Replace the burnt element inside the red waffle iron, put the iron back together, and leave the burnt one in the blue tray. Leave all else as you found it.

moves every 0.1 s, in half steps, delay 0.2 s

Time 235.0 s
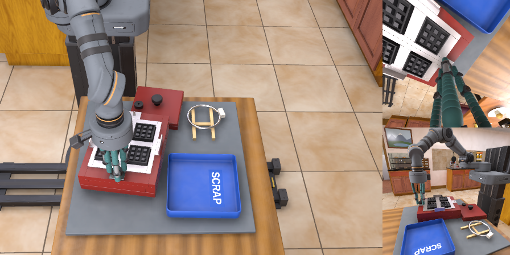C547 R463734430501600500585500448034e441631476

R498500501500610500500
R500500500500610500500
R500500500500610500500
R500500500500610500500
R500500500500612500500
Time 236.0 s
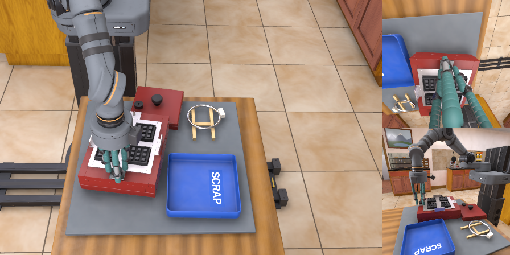C547 R463734430500600500413500451035e443629475

R502500499499610498500
R502500499500610500500
R502500501500612500500
R500500500500610500500
R498498501500610500500
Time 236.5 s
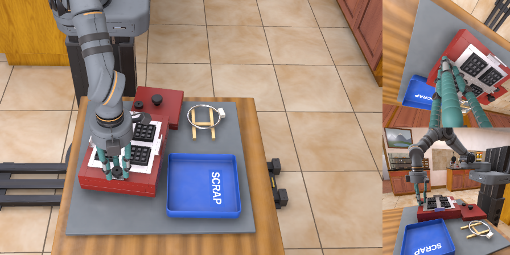C547 R463735430501600500414500551035e444628475

R498500501500610500500
R500500500500610500500
R502500499500610500500
R500500500500610500500
R501500502500610500500
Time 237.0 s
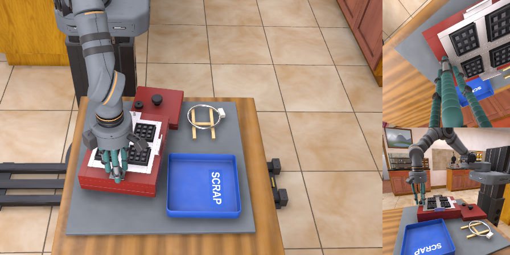C547 R463734430501600500501500600035e446627475

R501500502500610500500
R500500500500610500500
R500500500500596500484
R500500500500518500500
R500500500500436500500
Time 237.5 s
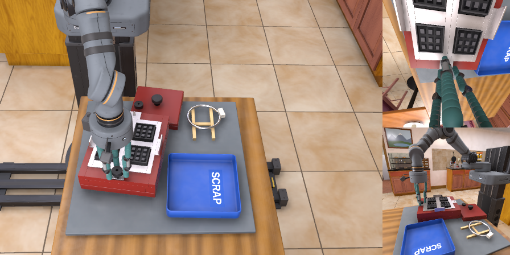C547 R463734430501600500586499551035e448626475

R500500500501396502500
R501500502501388502500
R501500502500388500500e485506500
R501500502500388500500
R501500502500390500490
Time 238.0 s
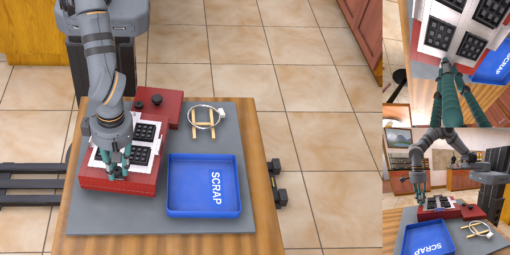C547 R463734430500600500536500593026e446627475

R500500500500390500500
R500500500500390500500
R500500500500390500500
R500500500500390500500
R500500500500390500500
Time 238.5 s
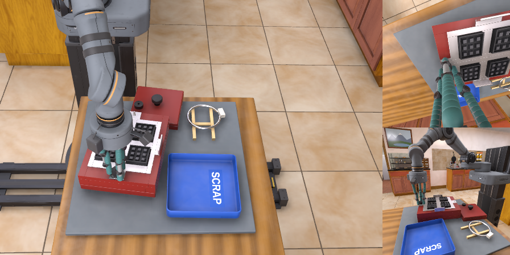C547 R463734430501600500438500578026e444628475

R500500500500390500500
R500500500500390500500
R500500500500390500500
R500500500500390500500
R500500500500388500500
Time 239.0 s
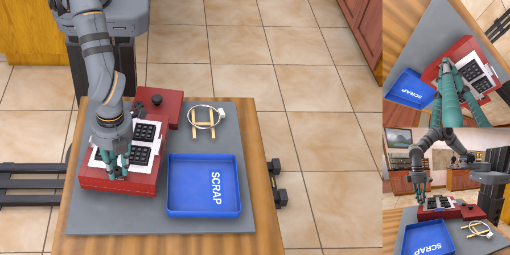C547 R463734430501600501401501486026e443629475

R500500500500388500500
R500500500500390500500
R502500499500390500500
R502500499500390500500
R502500499500390500500
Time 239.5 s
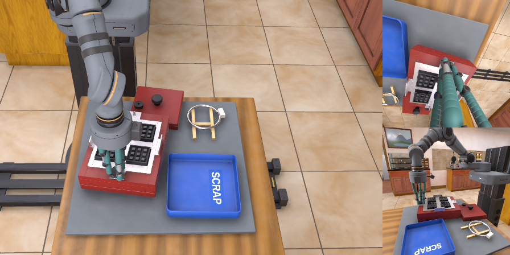C547 R463734430500600501462501407026e442630475

R502500499499390498500
R502500499499390498500
R502500499500388500500
R502500499500390500500
R502500499500390500500
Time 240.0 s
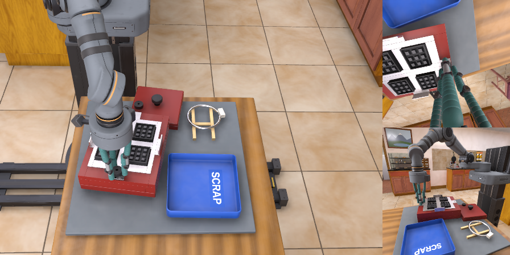C547 R463734430500600501561500421026e442631476

R502500499500398500500
R500500500500436500500
R500500500500478500500
R500500500500496500500
hold
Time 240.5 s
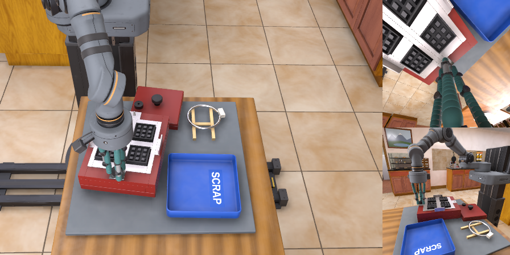C547 R463734430500600500599500489026e441631476

R501500502500508500510
R501500502500544500509
R501500502500584500500
R500500500500602500500
R499500498500604500500e496504501
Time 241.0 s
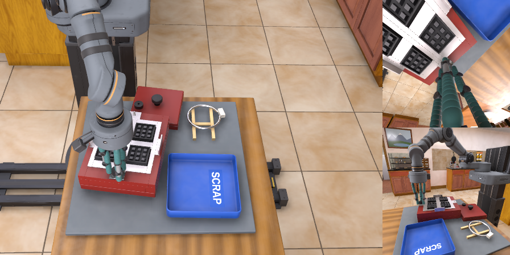C547 R463734430500600500595500467034e442631476

R500500500500604500500
R498500501500604500500
R500500500499604498500
R500500500499604498500
R500500500502604499500
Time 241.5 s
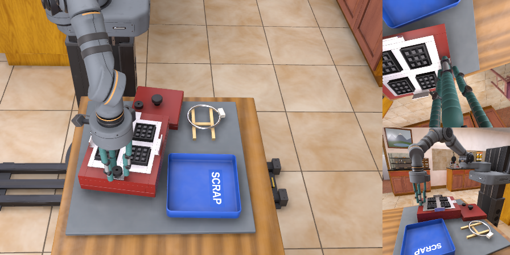C547 R463734430500600500525500403035e442630476

R500500500502604499500
R500500500500606500500
R500500500500606500500
R500500500500604500500
R500500500500604500500
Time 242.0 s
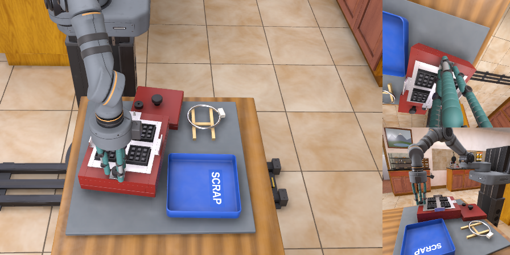C547 R463734430501600500433501426035e442630475

R500500500500604500500
R500500500500604500500
R500500500500604500500
R501500502500606500500
R500500500500604500500
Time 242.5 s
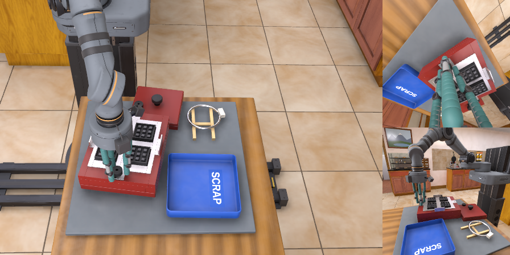C547 R463734430501600500401501515035e444628475

R500498500500604500500
R500500500500604500500
R500500500500604500500
R500500500500604500500
R500500500500604500500
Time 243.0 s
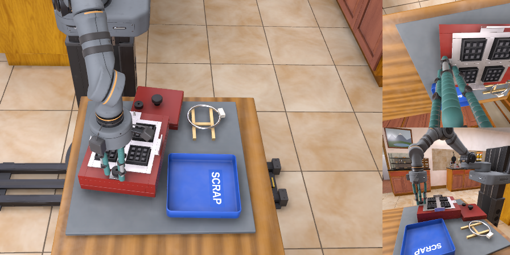C547 R463734430501600500458500591035e445627475

R500500500500606500500e500500500
R500500500500590500484
R500500500500518500500
R501500502500438500500
R501500502500402500500
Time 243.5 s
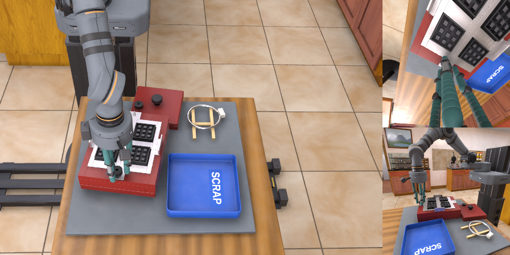C547 R463734430501600500542500591031e446627475

R501500502500394500500
R501500502500394500500
R501500502500396500500
R501500502500396500490
R501500502500394500500
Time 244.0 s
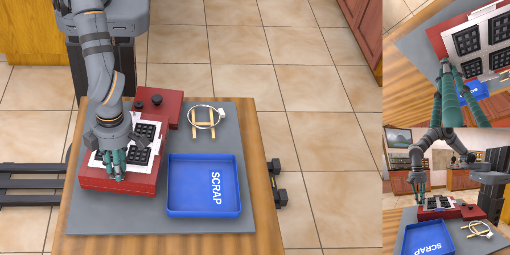C547 R463734430501600500454500589026e444628475

R501500502500394500500
R500500500498396501500
R500500500498396501500
R500500500500396500500
R500500500500394500500
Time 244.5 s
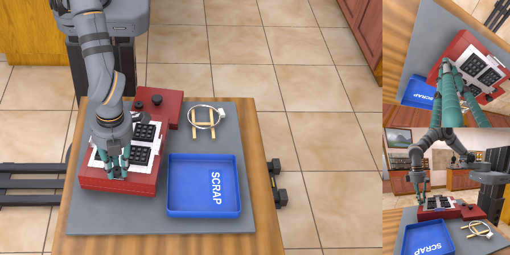C547 R463734430501600500401501511026e443629475

R500500500498394501500
R500500500498396501500
R500500500500396500500
R500500500500396500500
R499500498498394501500
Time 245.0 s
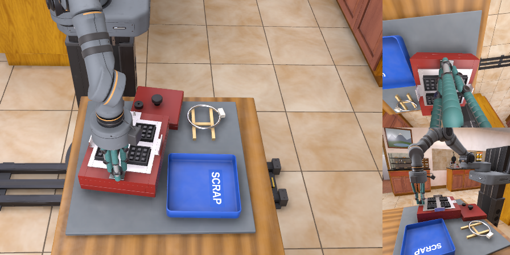C547 R463734430500600501436501423026e443630475

R499500498500394500500
R499500498500394500500
R499498498498394499500
R500498500499396498500
R500496500500396500500
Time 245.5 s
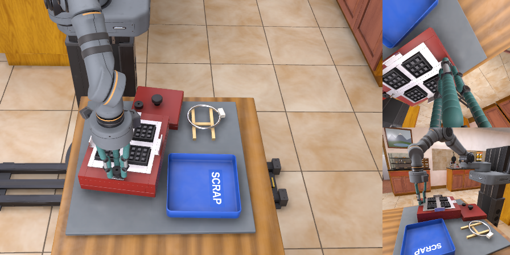C547 R463734430500600501530500405026e442630476

R502496499500396500500
R502496499498396501500
R500498500498402501500
R500498500500438500500
hold
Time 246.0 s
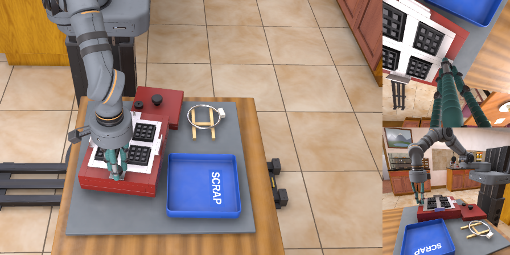C547 R463733430501600500596499472026e441630476

R500500500500498500500
R500500500
R500498500
R500488500
R501472502
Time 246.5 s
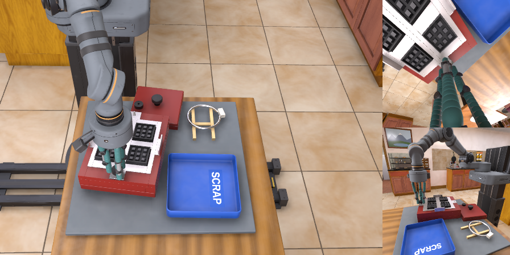C547 R463733430501600500599499489026e441630476

R498446513500506500500
R494428531501512502500
R488438560502522501500
R485466584502532499500e469448559
R482496595502536499500
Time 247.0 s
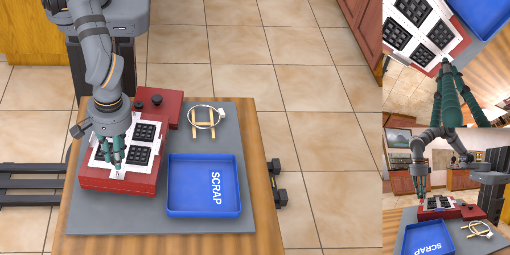C547 R462720435501600499599499483026e438619484

R481516599502538499500
R483524599502538499500
R483524599502538501500
R481524599504538499500
R481524599504538499500
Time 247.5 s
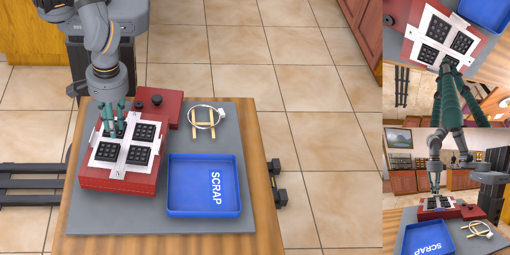C547 R457722461501600499587499450026e432609500

R482524597502538499500
R483526599502538499500
R483526599502538499500
R480528597504538501500e495502539
R482544589504536501500
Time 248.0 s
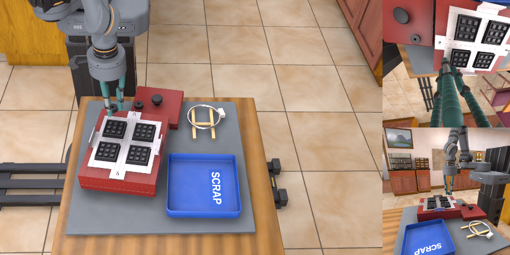C547 R452729488501600499564499423026e431605511

R485564577502530499500
R491578548502520499500
R498578521502510499500
R499562504
R500542500
